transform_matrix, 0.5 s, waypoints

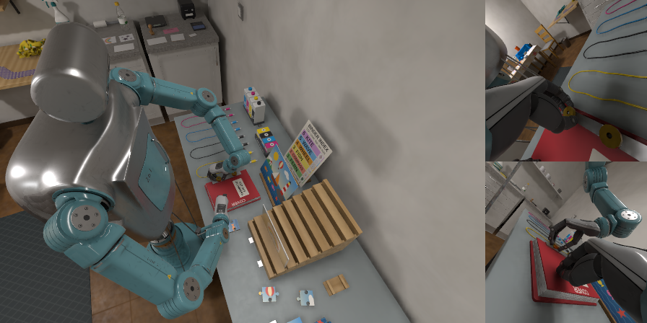R 325 35 36, 9 50 -86, 16 84 51, 0, tips 15 49 121, 24 51 126, 6 53 126. L 311 163 45, 0 -1 -100, 97 -24 0, 18, tips 16 -30 124, 24 -62 125, 6 -64 125. Base. Camera 362 -462 1020, 6 59 -80, 100 -8 1
right matrix: -0.983 0.159 0.093 0.325 0.184 0.844 0.504 0.035 0.002 0.513 -0.858 0.036; gripper: 0.000; thumb: 0.015 0.049 0.121; index: 0.024 0.051 0.126; middle: 0.006 0.053 0.126
left matrix: 0.239 0.971 -0.001 0.311 0.971 -0.239 -0.008 0.163 -0.008 0.001 -1.000 0.045; gripper: 0.018; thumb: 0.016 -0.030 0.124; index: 0.024 -0.062 0.125; middle: 0.006 -0.064 0.125
base: 0.000 0.000 0.000

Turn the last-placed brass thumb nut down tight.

right matrix: -0.982 0.167 0.092 0.324 0.190 0.849 0.492 0.033 0.004 0.501 -0.866 0.029; thumb: 0.016 0.047 0.122; index: 0.023 0.047 0.124; middle: 0.006 0.047 0.123
left matrix: 0.776 0.630 -0.005 0.309 0.630 -0.776 -0.002 0.162 -0.005 -0.001 -1.000 0.045; gripper: 0.003; thumb: 0.016 -0.045 0.120; index: 0.023 -0.056 0.123; middle: 0.006 -0.057 0.122
